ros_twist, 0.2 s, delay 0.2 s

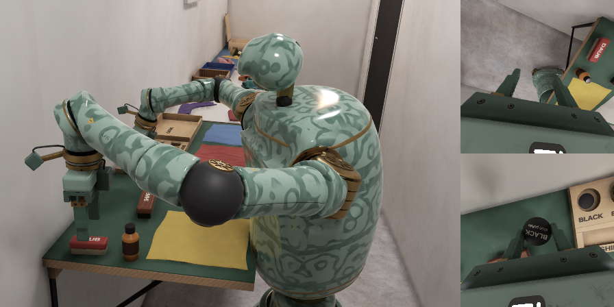R 450 -417 104, 33 -10 -94, -33 -94 -1, 54. L 550 176 218, -1 -1 -100, -22 -98 1, 67. Base. Camera 494 976 674, -24 -90 -36, -97 23 6

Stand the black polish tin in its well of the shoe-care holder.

right_twist: {linear: {x: -0.003, y: -0.220, z: -0.026}, angular: {x: 0.00, y: 0.00, z: 0.00}}
right_gripper: {position: 0.049}
left_twist: {linear: {x: 0.000, y: 0.000, z: 0.000}, angular: {x: 0.00, y: 0.00, z: 0.00}}
left_gripper: {position: 0.067}
cmd_vel: {linear: {x: 0.000, y: 0.000}, angular: {z: 0.00}}
